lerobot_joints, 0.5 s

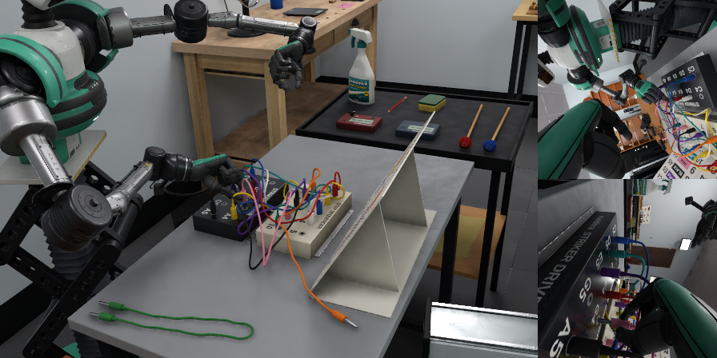R joints 41 40 -86 122 -31 -67 27, 431 -39 889, 76 -34 -56, 50 85 17, 1, tips 15 35 124, 17 58 125, 7 45 63, -10 43 56, -22 42 50. L joints 95 30 -120 30 0 110 -5, 563 202 1074, 26 -86 -43, 95 30 -1, 8, tips 15 -30 124, 15 -63 125, 6 -43 74, -10 -40 66, -22 -39 59. Torso joints 313. Base. Camera 580 -1249 1550, -6 89 -46, 100 3 -7
{"right_j1.pos": 40.5, "right_j2.pos": 40.1, "right_j3.pos": -86.4, "right_j4.pos": 121.6, "right_j5.pos": -30.7, "right_j6.pos": -67.4, "right_j7.pos": 26.8, "right_grip.pos": 1, "right_thumb_x.pos": 14.9, "right_thumb_y.pos": 34.9, "right_thumb_z.pos": 124.2, "right_index_x.pos": 17.5, "right_index_y.pos": 57.8, "right_index_z.pos": 125.4, "right_middle_x.pos": 6.7, "right_middle_y.pos": 44.7, "right_middle_z.pos": 62.8, "right_ring_x.pos": -9.9, "right_ring_y.pos": 43.2, "right_ring_z.pos": 55.9, "right_little_x.pos": -21.9, "right_little_y.pos": 41.9, "right_little_z.pos": 50.5, "left_j1.pos": 95.4, "left_j2.pos": 30.3, "left_j3.pos": -120.5, "left_j4.pos": 29.9, "left_j5.pos": 0.3, "left_j6.pos": 109.8, "left_j7.pos": -5.4, "left_grip.pos": 9, "left_thumb_x.pos": 15.3, "left_thumb_y.pos": -29.9, "left_thumb_z.pos": 124.1, "left_index_x.pos": 15.2, "left_index_y.pos": -63.3, "left_index_z.pos": 125.4, "left_middle_x.pos": 6.3, "left_middle_y.pos": -43.3, "left_middle_z.pos": 74.1, "left_ring_x.pos": -9.9, "left_ring_y.pos": -40.4, "left_ring_z.pos": 65.8, "left_little_x.pos": -21.5, "left_little_y.pos": -38.8, "left_little_z.pos": 59.4, "t1.pos": 313.4, "forward.pos": 0.0, "left.pos": 0.0, "turn_left.pos": 0.0}

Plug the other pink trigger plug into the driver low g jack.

{"right_j1.pos": 39.7, "right_j2.pos": 39.5, "right_j3.pos": -86.9, "right_j4.pos": 120.2, "right_j5.pos": -32.0, "right_j6.pos": -66.9, "right_j7.pos": 27.7, "right_grip.pos": 0, "right_thumb_x.pos": 16.2, "right_thumb_y.pos": 48.9, "right_thumb_z.pos": 119.9, "right_index_x.pos": 18.9, "right_index_y.pos": 43.7, "right_index_z.pos": 120.1, "right_middle_x.pos": 6.7, "right_middle_y.pos": 44.7, "right_middle_z.pos": 62.8, "right_ring_x.pos": -10.1, "right_ring_y.pos": 42.6, "right_ring_z.pos": 55.8, "right_little_x.pos": -21.6, "right_little_y.pos": 41.9, "right_little_z.pos": 50.4, "left_j1.pos": 95.4, "left_j2.pos": 30.3, "left_j3.pos": -120.5, "left_j4.pos": 29.8, "left_j5.pos": 0.3, "left_j6.pos": 109.9, "left_j7.pos": -5.4, "left_grip.pos": 9, "left_thumb_x.pos": 15.1, "left_thumb_y.pos": -29.4, "left_thumb_z.pos": 124.5, "left_index_x.pos": 15.2, "left_index_y.pos": -63.1, "left_index_z.pos": 125.9, "left_middle_x.pos": 6.2, "left_middle_y.pos": -43.4, "left_middle_z.pos": 74.0, "left_ring_x.pos": -9.9, "left_ring_y.pos": -40.3, "left_ring_z.pos": 65.2, "left_little_x.pos": -21.0, "left_little_y.pos": -39.5, "left_little_z.pos": 58.8, "t1.pos": 313.4, "forward.pos": 0.0, "left.pos": 0.0, "turn_left.pos": 0.0}
